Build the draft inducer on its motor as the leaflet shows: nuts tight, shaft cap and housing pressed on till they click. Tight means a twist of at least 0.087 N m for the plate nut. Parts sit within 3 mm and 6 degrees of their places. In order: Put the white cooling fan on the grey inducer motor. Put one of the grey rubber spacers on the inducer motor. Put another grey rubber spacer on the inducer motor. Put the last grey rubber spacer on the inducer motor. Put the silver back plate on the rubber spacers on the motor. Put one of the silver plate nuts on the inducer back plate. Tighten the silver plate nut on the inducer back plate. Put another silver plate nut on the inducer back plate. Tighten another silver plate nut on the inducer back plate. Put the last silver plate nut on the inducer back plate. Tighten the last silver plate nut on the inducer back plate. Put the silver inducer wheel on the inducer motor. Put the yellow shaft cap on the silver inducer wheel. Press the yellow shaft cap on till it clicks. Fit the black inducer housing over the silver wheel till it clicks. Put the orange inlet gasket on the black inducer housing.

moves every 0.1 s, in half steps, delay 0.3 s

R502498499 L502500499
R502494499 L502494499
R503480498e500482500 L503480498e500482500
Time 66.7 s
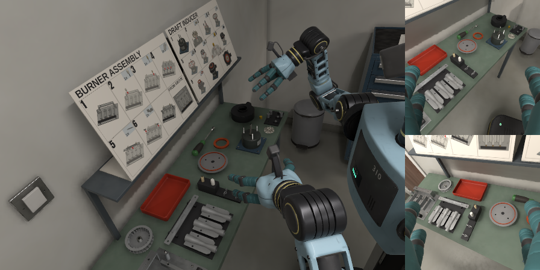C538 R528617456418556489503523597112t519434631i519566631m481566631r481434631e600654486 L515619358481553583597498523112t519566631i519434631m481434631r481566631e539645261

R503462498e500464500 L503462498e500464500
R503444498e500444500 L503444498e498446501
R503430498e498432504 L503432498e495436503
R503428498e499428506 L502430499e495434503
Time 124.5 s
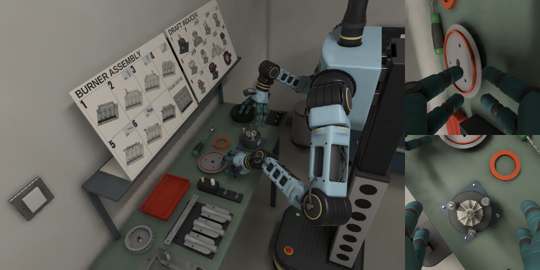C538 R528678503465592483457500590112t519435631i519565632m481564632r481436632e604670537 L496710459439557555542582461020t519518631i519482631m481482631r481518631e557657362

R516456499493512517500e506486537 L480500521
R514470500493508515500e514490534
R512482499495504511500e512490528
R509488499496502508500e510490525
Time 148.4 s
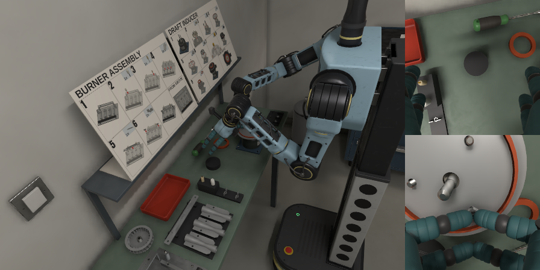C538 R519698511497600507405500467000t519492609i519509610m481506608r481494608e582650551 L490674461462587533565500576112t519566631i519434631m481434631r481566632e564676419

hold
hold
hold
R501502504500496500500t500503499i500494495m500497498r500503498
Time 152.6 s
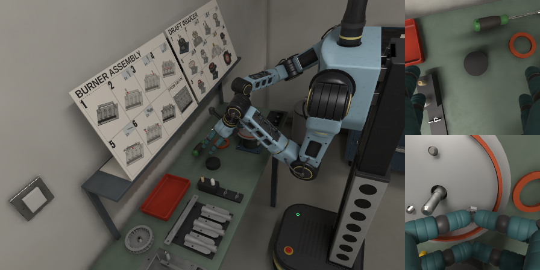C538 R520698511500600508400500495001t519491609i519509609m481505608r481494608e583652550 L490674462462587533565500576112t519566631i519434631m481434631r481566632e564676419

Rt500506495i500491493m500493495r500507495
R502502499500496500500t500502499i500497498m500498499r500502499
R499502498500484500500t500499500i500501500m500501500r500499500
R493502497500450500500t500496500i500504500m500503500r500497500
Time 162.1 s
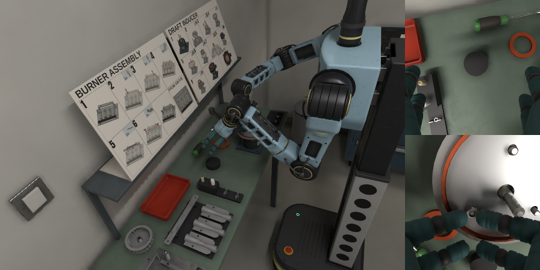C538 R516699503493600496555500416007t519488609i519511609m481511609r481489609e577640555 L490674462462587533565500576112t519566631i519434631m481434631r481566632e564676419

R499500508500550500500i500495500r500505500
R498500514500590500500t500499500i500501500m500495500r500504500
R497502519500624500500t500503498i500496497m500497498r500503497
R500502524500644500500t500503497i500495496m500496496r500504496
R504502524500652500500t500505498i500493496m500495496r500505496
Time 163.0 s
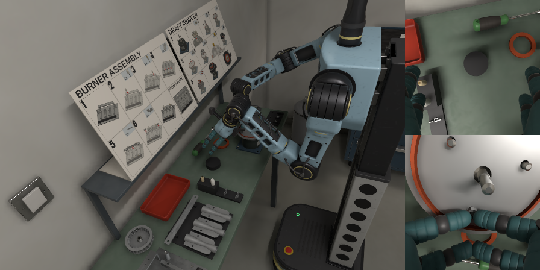C538 R516699508493600503460500408001t519491609i519509609m481506608r481494608e579644554 L490674462462587533565500576112t519566631i519434631m481434631r481566632e564676419

R524502510500648500500i500490493m500493495
R519502506500608500500t500507495i500489492r500508494
R512502504500562500500m500492494
hold
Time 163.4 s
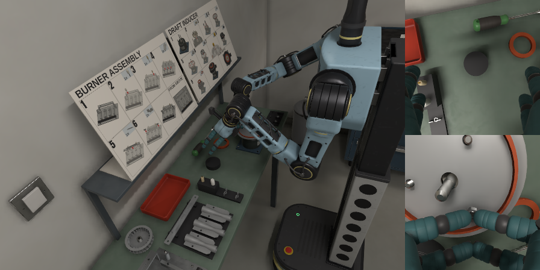C538 R519699511497600507405500468001t519492609i519509609m481506608r481494608e582650551 L490674462462587533565500576112t519566631i519434631m481434631r481566632e564676419

Rt500508494i500488491m500491493r500509493
hold
hold
R501502502502496499500t500506496i500490493m500493495r500507495
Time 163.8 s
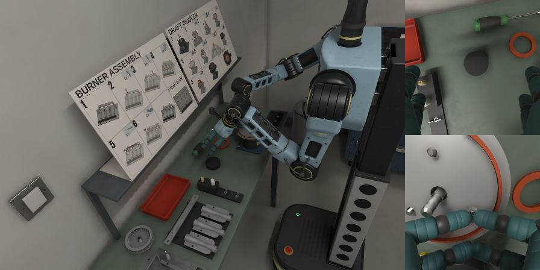C538 R520699511499600507400500495001t519492609i519509609m481505608r481495608e583651550 L490674461462587533565500576112t519566631i519434631m481434631r481566632e564676419

R500502500500486500500t500502499i500497498m500498499r500502499
R494502499500450500500t500499500i500501500m500501500r500499500
R488502496500410500500t500496500i500504500m500503500r500497500
R483502493500374500500
R482500488501356502500t500497500
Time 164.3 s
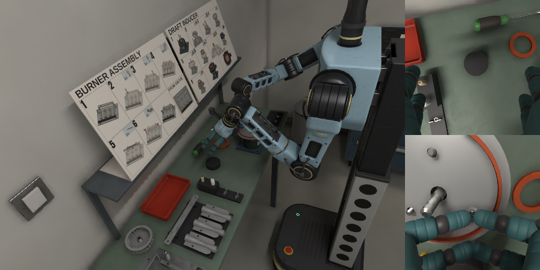C538 R520699511499600508400500492001t519491609i519509609m481506608r481494608e582651550 L490674461462587533565500576112t519566631i519434631m481434631r481566632e564676419

R483498483500348500500t500499500
R487498478500346500500t500501500
R493498476500346500500i500499500m500502500r500498500
R497498475500346500500r500497500
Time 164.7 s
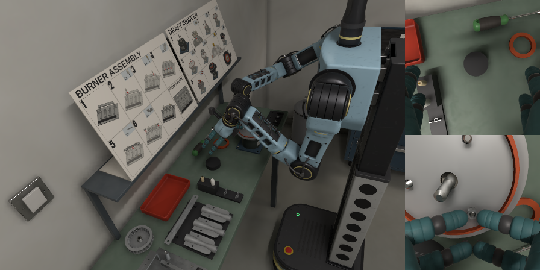C538 R517699510495600506425500434008t519488609i519512609m481508608r481492608e580647553 L490674462462587533565500576112t519566631i519434631m481434631r481566632e564676419

R503498476500346500500m500503501
R506498477500354500500m500502501r500498501
R507498483500392500500e490476507
R505498489
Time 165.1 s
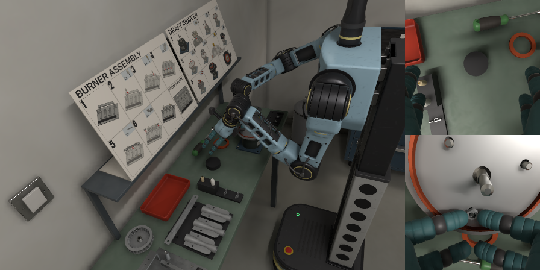C538 R515699506492600500499500400007t519489609i519512609m481510608r481490608e578642555 L490674462462587533565500576112t519566631i519434631m481434631r481566632e564676419

R504500495500474500500
hold
hold
hold
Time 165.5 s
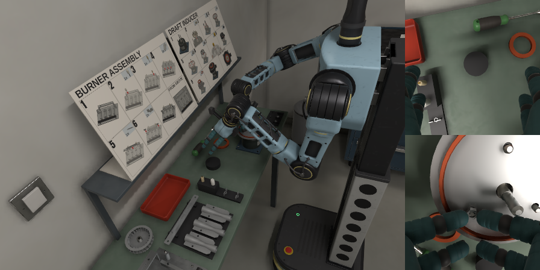C538 R516699503493600496553500415006t519489609i519512609m481511609r481488609e577639556 L490674462462587533565500576112t519566631i519434631m481434631r481566632e564675419

R501498502500504500500t500505500i500495500m500495500r500505500
R501498502500514500500
R499498508500550500500t500503500i500495500r500505500
R498500514500590500500i500499500
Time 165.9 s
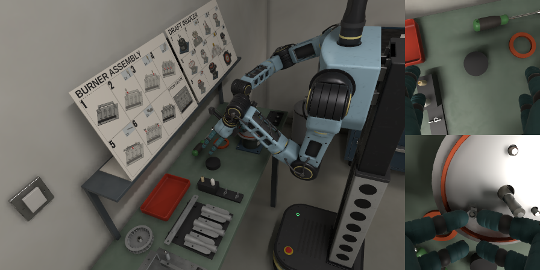C538 R516699503493600496554500416005t519490609i519511609m481511609r481489609e577639556 L490674462462587533565500576112t519566631i519434631m481434631r481566632e564675419

R498502518500624500500t500503497i500495496m500497497r500503497
R502502523501644502500t500506495i500491493m500493494r500507494
R504502524501652502500t500508493i500488490m500490491r500510491
R510502525501656502500
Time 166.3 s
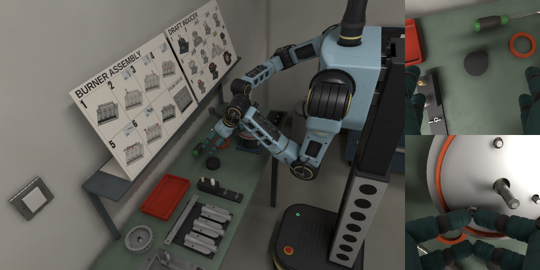C538 R515699505493600499520500402001t519491610i519509610m481507609r481493609e578641555 L490674462462587533565500576112t519566631i519434631m481434631r481566632e564675419

R515502521501656502500
R520500518501656502500m500492494e514530488
R522500514500656500500
R524500510500648500500
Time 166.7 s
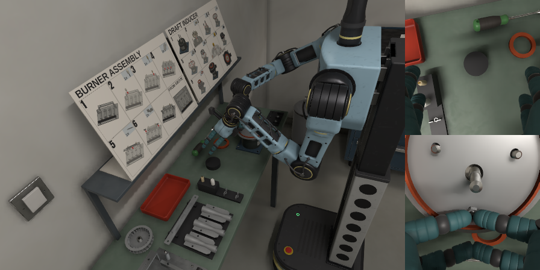C538 R516699509494600505442500418001t519492609i519509609m481505607r481495607e580646553 L490674462462587533565500576112t519566631i519434631m481434631r481566632e564675419

R519500506500610500500
hold
hold
hold
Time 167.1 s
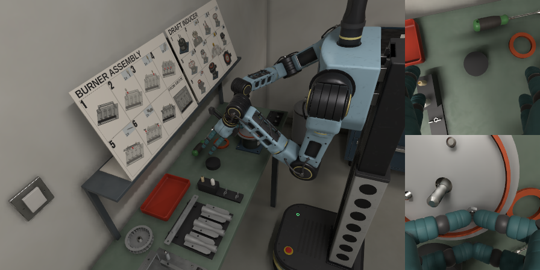C538 R519699511499600507401500483001t519492609i519509609m481505607r481495607e582650551 L490674462462587533565500576112t519566631i519434631m481434631r481566632e564676419

hold
hold
R503502500500496500500t500506495i500491493m500494495r500507495
R500502500500486500500t500502499i500497498m500498499r500502499
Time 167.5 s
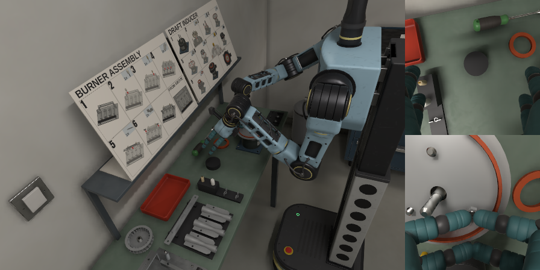C538 R520699511500600508400500495001t519492609i519509609m481505607r481495607e582651550 L490674461462587533565500576112t519566631i519434631m481434631r481566632e564676419

R494502499500452500500t500499500i500501500m500501500r500499500
R488502496500412500500t500496500i500503500m500503500r500497500
R483500490500376500500
R481500487501356502500
R483498483500348500500t500500501i500502501
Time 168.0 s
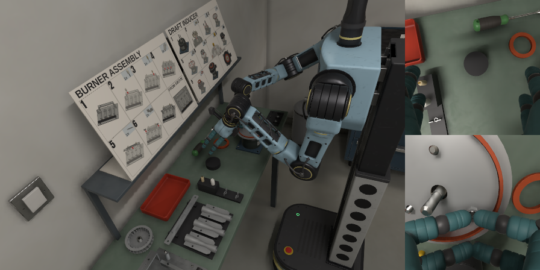C538 R519699511499600507402500482001t519491609i519509609m481507608r481493608e582650551 L490674462462587533565500576112t519566631i519434631m481434631r481566632e564676419

R486498480500346500500t500501500
R493498476500346500500m500502500r500498500
R497498475500346500500m500502501r500498501e485466513
R503498473500346500500r500498501
